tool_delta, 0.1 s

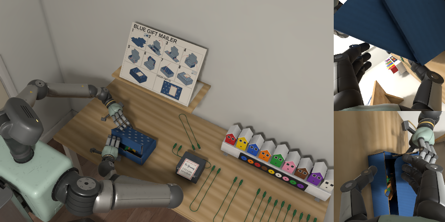R -241 1369 957, -4 45 89, 29 -85 44, 53, tips 0 -36 145, 23 34 146, 0 34 147, -23 33 147. L -169 1363 1078, 63 33 -70, 22 79 57, 80, tips 0 50 145, 23 -48 146, 0 -48 147, -23 -48 146. Base. Camera 2243, 2 75 66, 100 -3 0

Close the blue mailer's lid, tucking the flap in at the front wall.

R498488505502501501501t500500500i500501500m500501500r500505501 L505500504493503510499t500499500i500500500m500500500r500500500 B500500500
